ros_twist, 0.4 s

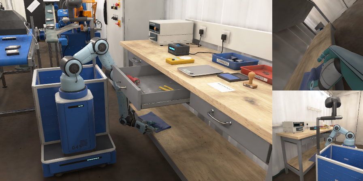R 289 625 282, 3 98 -18, 100 -5 -7, 51, tips 18 9 148, 18 102 149, 7 52 88, -12 47 81, -26 47 71. Camera 1983 -120 1301, -88 30 -36, 32 95 0

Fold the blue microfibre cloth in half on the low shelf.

twist: {linear: {x: -0.006, y: -0.056, z: 0.049}, angular: {x: -0.22, y: 0.00, z: 0.06}}
gripper: {position: 0.050}
thumb: {thumb_x: 0.000, thumb_y: 0.000, thumb_z: 0.000}
index: {index_x: 0.000, index_y: 0.000, index_z: 0.000}
middle: {middle_x: 0.000, middle_y: 0.000, middle_z: 0.000}
ring: {ring_x: 0.003, ring_y: 0.000, ring_z: -0.006}
little: {little_x: 0.000, little_y: 0.000, little_z: 0.000}
